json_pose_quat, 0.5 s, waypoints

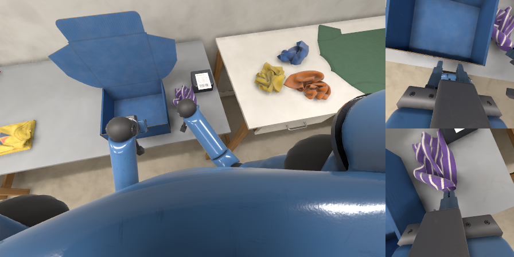R 489 -79 889, 45 -12 -88, -27 -96 0, 2. L 402 158 976, 45 0 -89, 0 -100 0, 35. Base. Camera 79 -12 1595, 40 -8 -91, -20 -98 0
{"right": {"position": [0.489, -0.079, 0.889], "rotation": [0.031, 0.961, -0.132, 0.240], "gripper": 0.002}, "left": {"position": [0.402, 0.158, 0.976], "rotation": [0.001, -0.973, 0.002, -0.229], "gripper": 0.035}, "base": [0.000, 0.000, 0.000]}

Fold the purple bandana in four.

{"right": {"position": [0.494, -0.079, 0.886], "rotation": [0.032, 0.962, -0.132, 0.236], "gripper": 0.003}, "left": {"position": [0.408, 0.158, 0.974], "rotation": [0.001, -0.974, 0.002, -0.226]}, "base": [0.004, 0.000, 0.000]}
